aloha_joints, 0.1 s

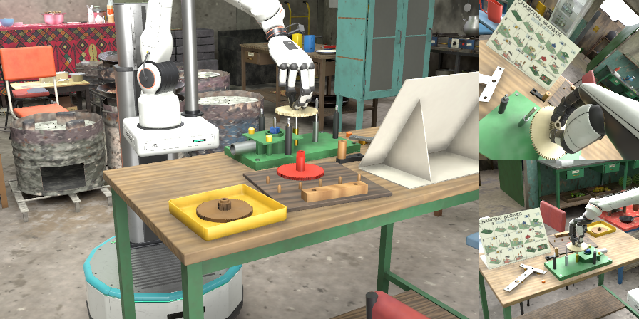R joints -39 1 113 -43 44 39, 531 310 132, 0 -1 -100, 99 14 0, 14, tips 22 47 176, 35 81 178, 9 82 177, -14 61 80, -31 59 72. Torso joints 405. Base. Camera 1936 -417 440, -89 34 -29, 36 93 -1
[-0.675, 0.016, 1.972, -0.743, 0.762, 0.689, 0.10, 0.022, 0.047, 0.176, 0.035, 0.081, 0.178, 0.009, 0.082, 0.177, -0.014, 0.061, 0.080, -0.031, 0.059, 0.072, 0.405, 0.000, 0.000, 0.000]

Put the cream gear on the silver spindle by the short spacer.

[-0.669, 0.011, 1.983, -0.739, 0.748, 0.693, 0.00, 0.024, 0.070, 0.168, 0.032, 0.069, 0.173, 0.008, 0.072, 0.173, -0.015, 0.061, 0.080, -0.030, 0.059, 0.072, 0.405, 0.000, 0.000, 0.000]
